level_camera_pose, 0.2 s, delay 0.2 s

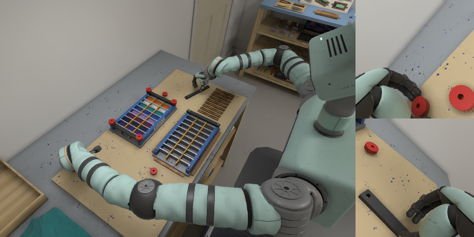R 143 736 903, 0 100 0, -63 0 78, 22, tips 13 22 104, 20 57 105, 5 56 105. L -355 755 430, 0 100 0, 84 0 -54, 36, tips 13 -15 105, 20 -64 105, 6 -64 105. Base. Camera 784, 4 73 68, 100 -5 0
R536684476500600500437500578022t500500500i500500500m500500500 L411689357500600500584500446036t500500500i500500500m500500500 B500500500

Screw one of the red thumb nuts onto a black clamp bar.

R536684476500600501437500578023 L411689357500600500584500446028t500495500i500504500m500504500
